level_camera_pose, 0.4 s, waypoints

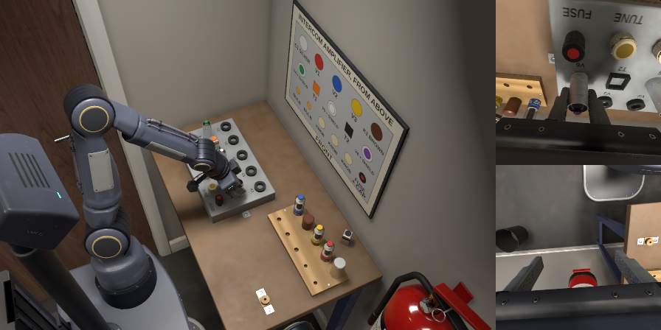R 87 1002 215, 0 100 1, -41 0 91, 110. L -28 1136 781, 41 90 18, -41 1 91, 27. Camera 1224, 0 80 60, 100 0 0
R522750304500600501459500591110 L493784445541590518459501591027

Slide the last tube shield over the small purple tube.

L493785445540590518459500591000
